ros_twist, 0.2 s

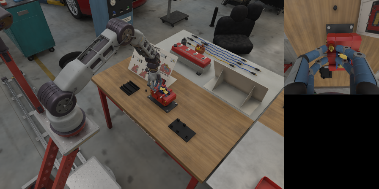R 741 -25 141, -1 -17 -98, 100 -4 0, 20, tips 18 -18 147, 18 18 146, -18 17 146, -18 -18 146. Base. Camera -18 -668 1149, 47 48 -74, 71 -70 -1

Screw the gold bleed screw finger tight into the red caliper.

twist: {linear: {x: 0.035, y: 0.009, z: 0.000}, angular: {x: 0.04, y: -0.03, z: 2.12}}
gripper: {position: 0.020}
thumb: {thumb_x: 0.000, thumb_y: 0.000, thumb_z: 0.000}
index: {index_x: 0.000, index_y: 0.000, index_z: 0.000}
middle: {middle_x: 0.000, middle_y: 0.000, middle_z: 0.000}
ring: {ring_x: 0.000, ring_y: 0.000, ring_z: 0.000}
cmd_vel: {linear: {x: 0.000, y: 0.000}, angular: {z: 0.00}}
